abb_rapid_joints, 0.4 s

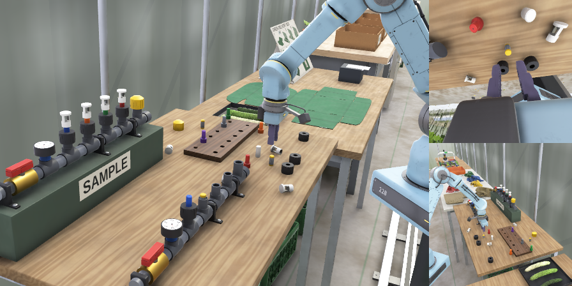R joints 9 32 -26 115 11 45 -17, 457 -218 85, 0 1 -100, -70 -71 0, 25. Torso joints 512. Base. Camera 1078 882 571, -35 -86 -37, -93 36 5
MoveAbsJ [9.1,31.9,-26.2,114.7,10.9,44.8,-16.7], vmax, fine, tool0;
g_MoveTo 25.2;
Set_torso [512.0];
Set_base [0.0,0.0,0.0];

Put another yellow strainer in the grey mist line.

MoveAbsJ [11.6,34.6,-24.2,116.4,14.5,39.7,-18.3], vmax, fine, tool0;
Set_base [-0.1,-0.1,0.0];
